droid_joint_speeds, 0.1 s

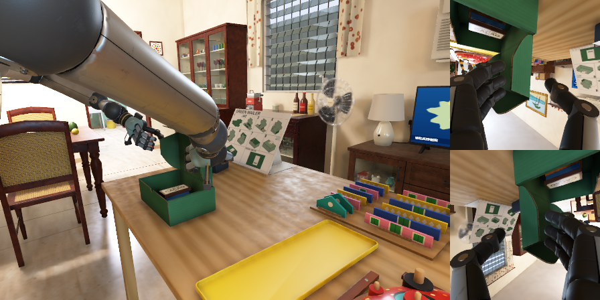R joints 79 70 -105 108 -12 15 -21, 573 -185 196, 42 75 -50, -87 50 2, 58, tips 0 -39 145, 23 37 147, 0 37 146, -23 37 147. L joints 86 72 -115 113 -8 9 -19, 559 186 199, 47 -72 -51, 84 55 -1, 58, tips 0 39 145, 23 -37 147, 0 -36 146, -23 -37 146. Torso joints 773. Base. Camera 214 -800 411, 54 80 -25, 82 -57 -4

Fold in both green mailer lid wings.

[0.19, -0.67, -0.36, -1.39, 0.14, 1.67, -0.41, 0.54, 0.000, 0.000, 0.000, 0.000, 0.000, 0.000, 0.000, 0.000, 0.000, 0.000, 0.000, 0.000, -0.07, -0.58, -0.01, -1.28, 0.08, 1.62, -0.36, 0.54, 0.000, 0.000, 0.000, 0.000, 0.000, 0.000, 0.000, 0.000, 0.000, 0.000, 0.000, 0.000, -0.015, 0.000, 0.000, 0.00]
